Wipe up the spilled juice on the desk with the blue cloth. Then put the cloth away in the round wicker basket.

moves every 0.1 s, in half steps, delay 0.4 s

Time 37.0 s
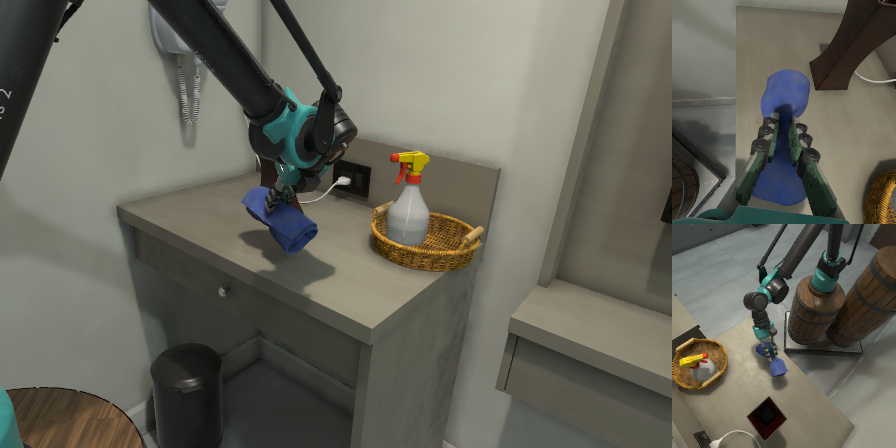C522 R480581483463575555584501555014

R582476470499540498500
R586476484499538498500
R589476493499538498500
R591476504499538498500
R591476511499538498500
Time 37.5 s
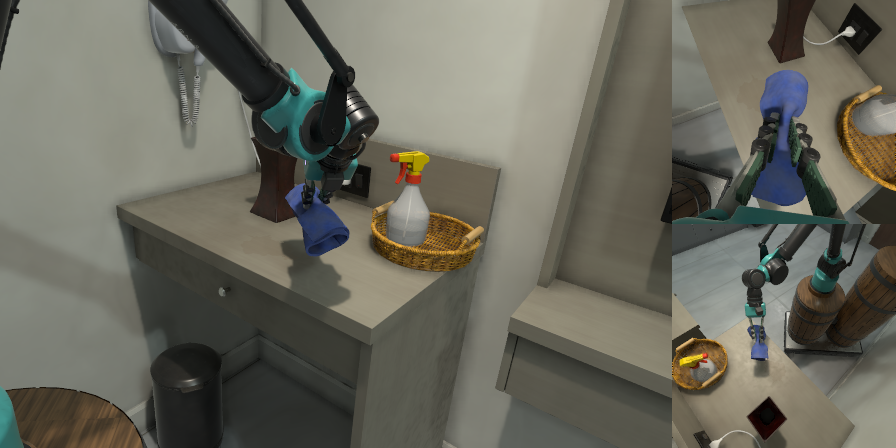C522 R501574470484575564597501523014

R591476520499540498500
R593476526502540499500
R594476532502538499500
R595474539499538498500
R593474542499536498500
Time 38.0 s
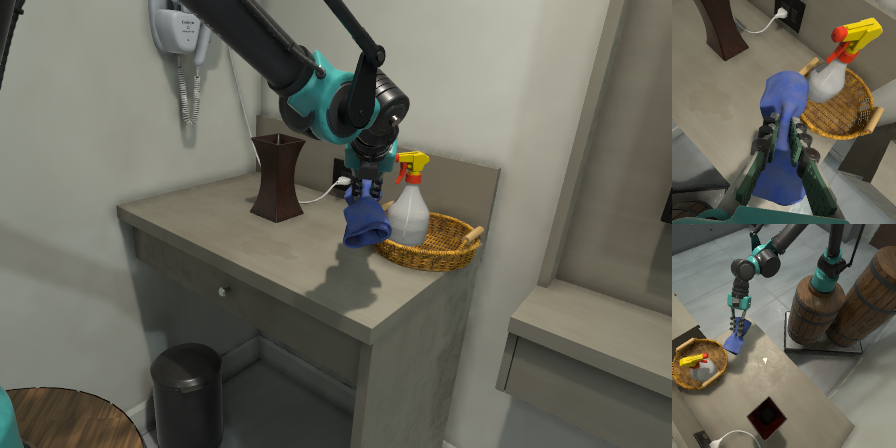C522 R525568470507576564599501489014

R587476544501532497500
R568482536501526497500
R549486527501518497500
R525492515
R506496506500504500500
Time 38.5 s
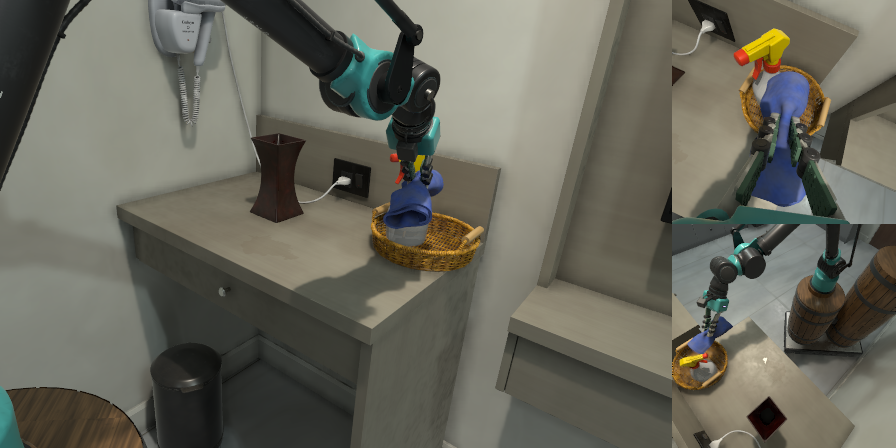C522 R551562479527577558590501457014

R497496499
hold
hold
hold
R499496498
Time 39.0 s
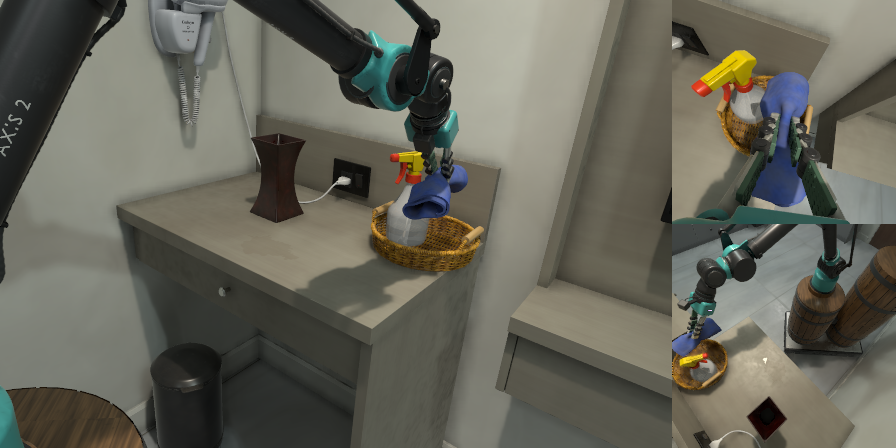C522 R560560484534577555585500447014

hold
hold
hold
hold
hold
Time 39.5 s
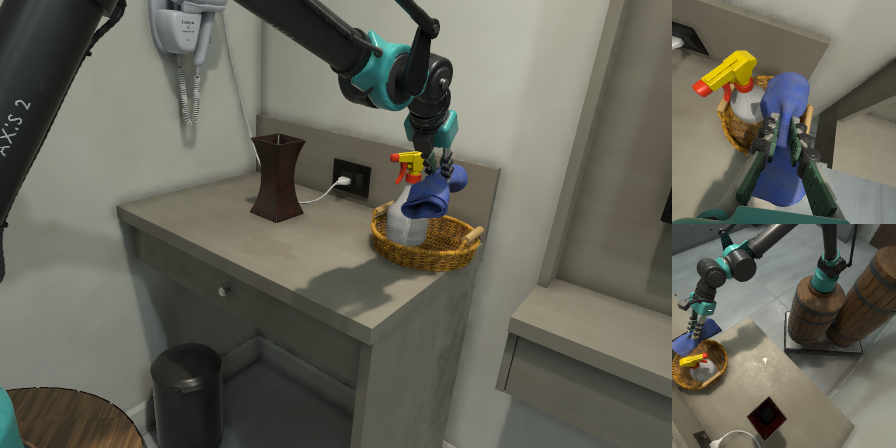C522 R560560484534577555585500447014

hold
hold
hold
R509516515
R519538533
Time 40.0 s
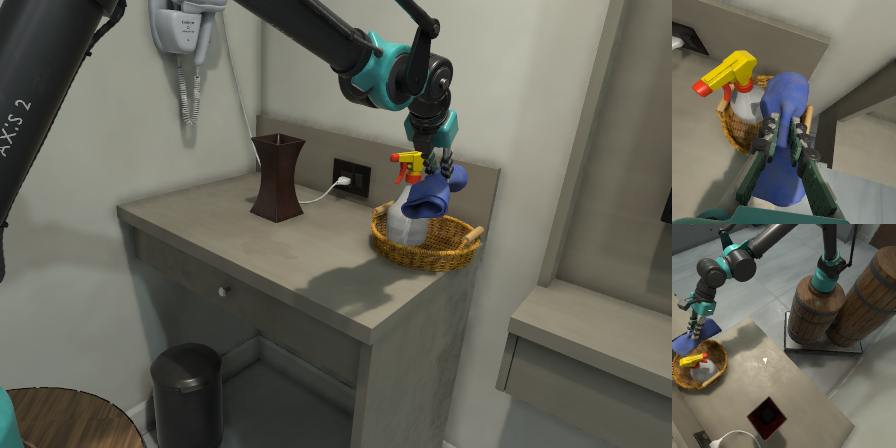C522 R560560484534577555585500447014

R524564544
R523582542
R521594534
R513596522
R507588512500500500500
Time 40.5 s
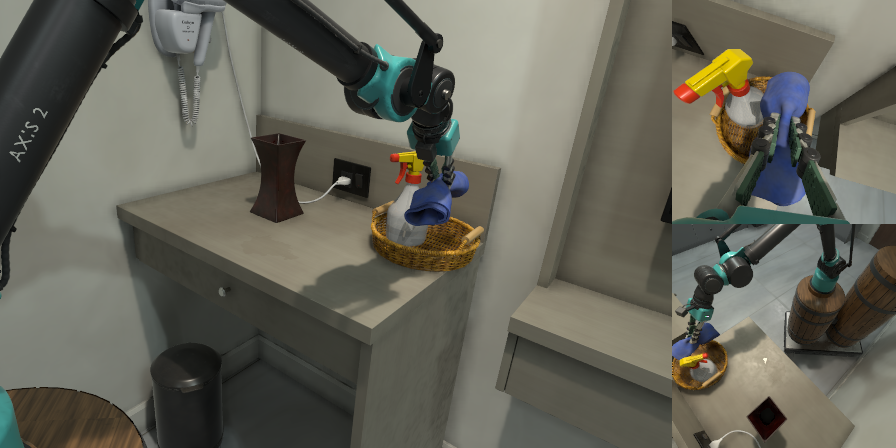C522 R563565487533577555585500448014

R503576505
R503560501
R500544500
R499522498
R499506498
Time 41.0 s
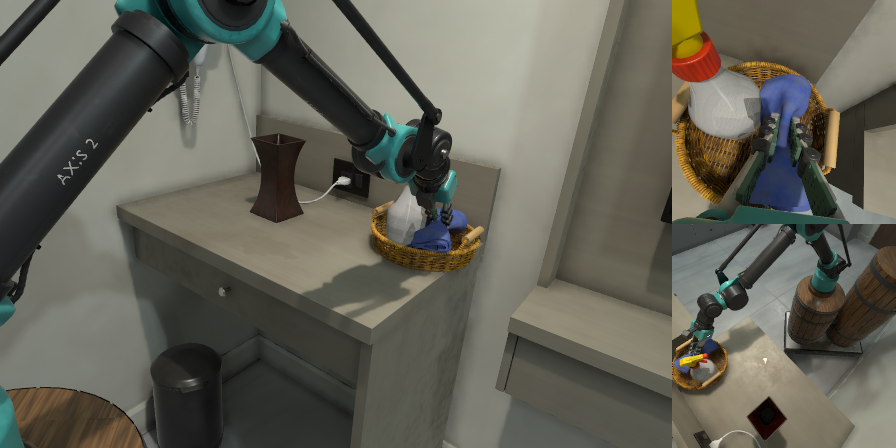C522 R568592496534576555585500448014

hold
hold
R499494498500500500529
R501494497
R504496495
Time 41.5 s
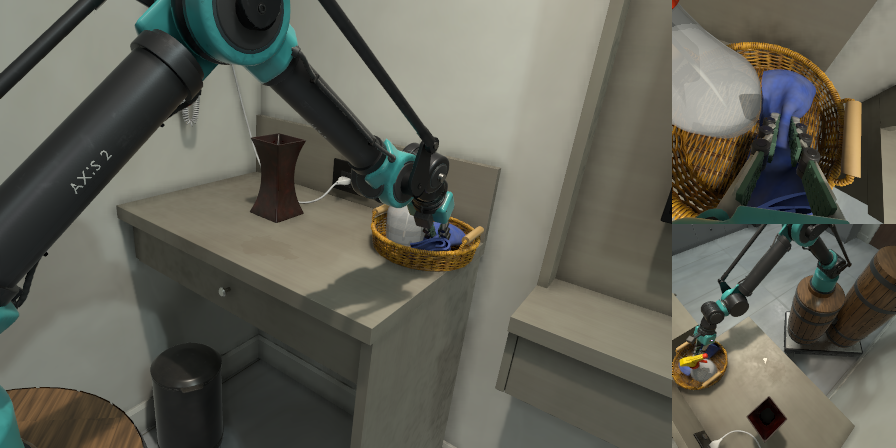C522 R568601496533577555585500448014

R504496495
R504496495
R503492493
R498472485
R493446476501500497521
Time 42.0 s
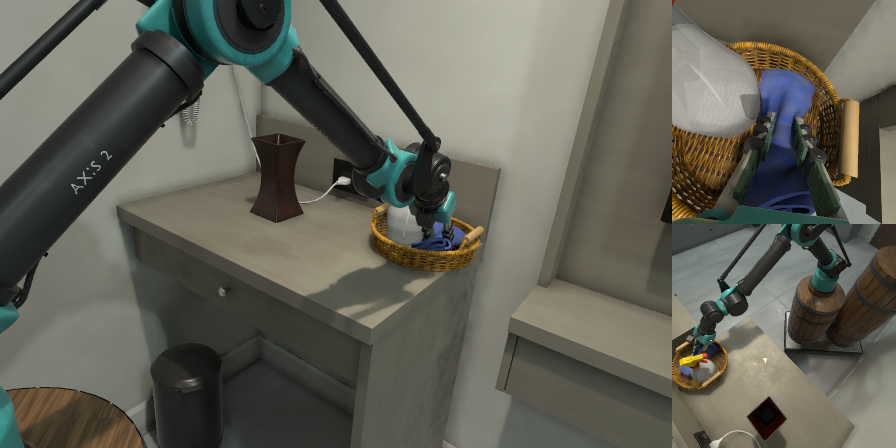C522 R569601496533577555585500448031

R486422464
R479408457
R475404450
R474406448
R472410445
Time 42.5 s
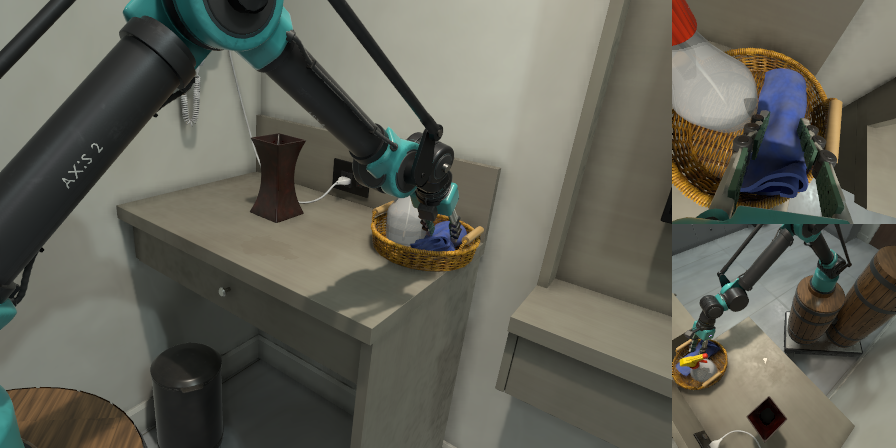C522 R568594492534576555585500448043

R471418447
R476434456
R481452467
R490474483501500502500
R496490493
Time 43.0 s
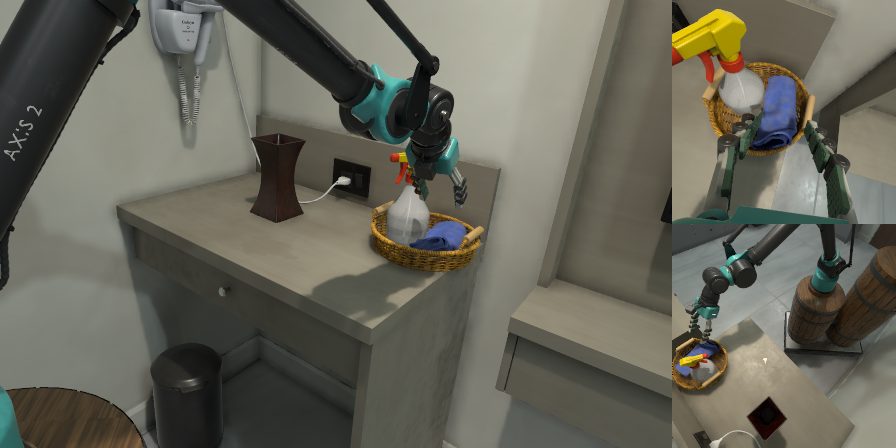C522 R561569479534576555585500448064

hold
hold
hold
hold
hold
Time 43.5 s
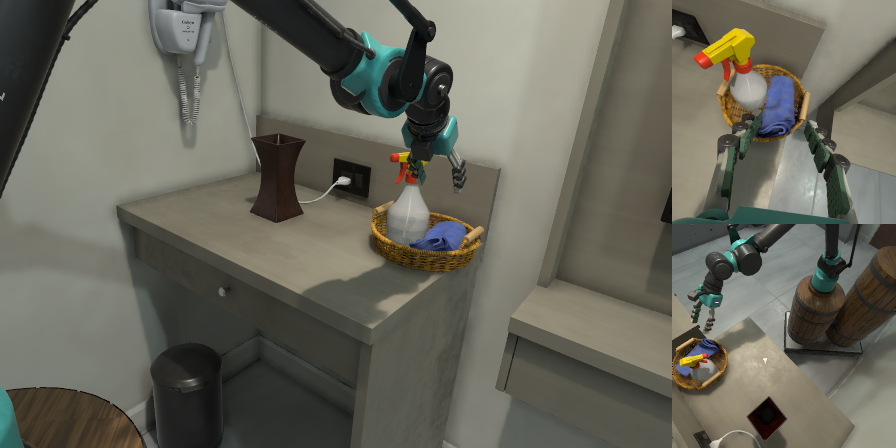C522 R558561473533576555585500448064

hold
hold
hold
hold
hold
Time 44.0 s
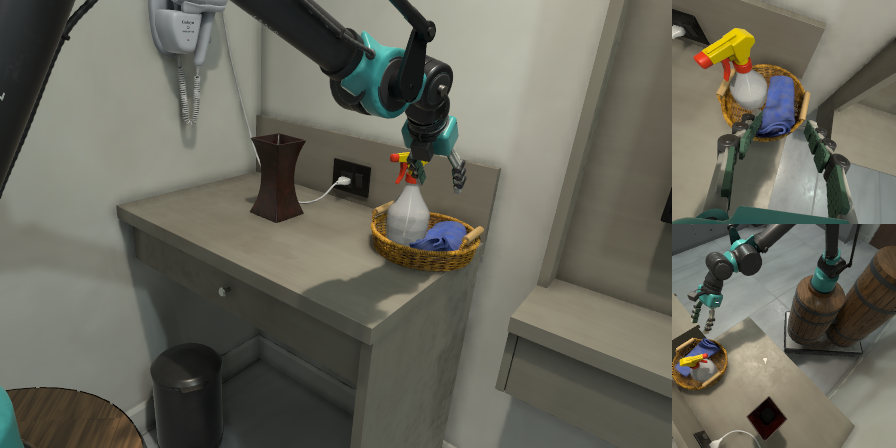C522 R558561473533576555585500448064

hold
hold
hold
hold
hold
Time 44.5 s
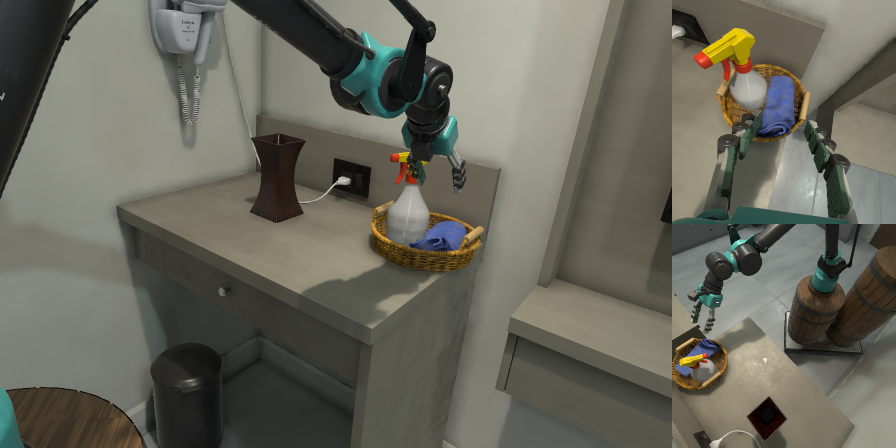C522 R558561473533576555585500448064

hold
hold
hold
hold
hold
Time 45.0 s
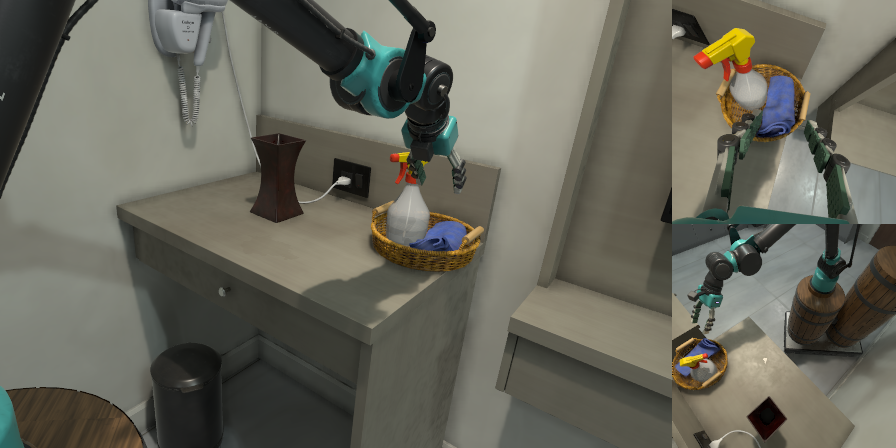C522 R558561473533576555585500448064

done
